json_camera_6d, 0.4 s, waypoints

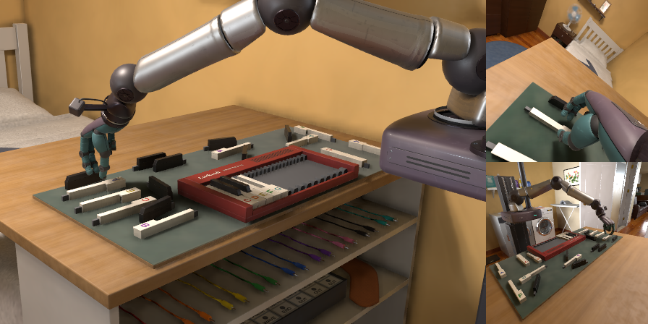R -314 18 1274, -3 95 32, -69 -25 68, 24, tips 15 27 125, 24 66 126, 6 66 125, -10 40 66, -21 39 60. Base. Camera 496, 3 -95 -32
{"arm": {"position": [-0.314, 0.018, 1.274], "rotation": [-0.724, 0.199, -0.660, -0.689, -0.254, 0.679], "gripper": 0.024, "thumb": [0.015, 0.027, 0.125], "index": [0.024, 0.066, 0.126], "middle": [0.006, 0.066, 0.125], "ring": [-0.010, 0.040, 0.066], "little": [-0.021, 0.039, 0.060]}, "base": [0.000, 0.000, 0.000]}

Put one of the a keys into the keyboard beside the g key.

{"arm": {"position": [-0.323, 0.046, 1.275], "rotation": [-0.718, 0.202, -0.666, -0.695, -0.251, 0.674], "gripper": 0.022, "thumb": [0.015, 0.030, 0.125], "index": [0.024, 0.063, 0.126], "middle": [0.006, 0.064, 0.125], "ring": [-0.010, 0.040, 0.065], "little": [-0.021, 0.039, 0.059]}, "base": [0.000, 0.000, 0.000]}
